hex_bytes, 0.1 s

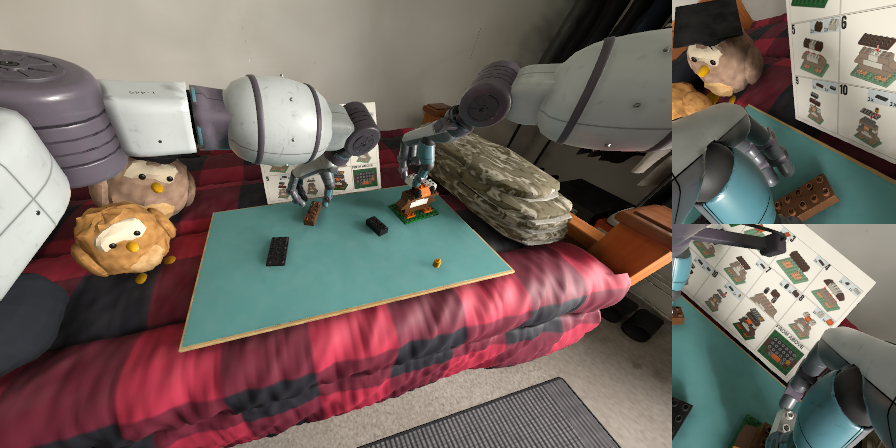R 209 324 548, 1 100 -1, -43 1 90, 13, tips 21 35 153, 23 82 154, 9 55 79. L -66 397 537, 0 100 1, 98 0 -20, 45, tips 21 -25 153, 34 -90 155, 9 -91 154. Camera 480, 0 68 74, 100 0 0

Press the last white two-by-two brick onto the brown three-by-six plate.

800800800800800800FFF8008008008008008008008008008008008008008008009F5800800800800800800800800800
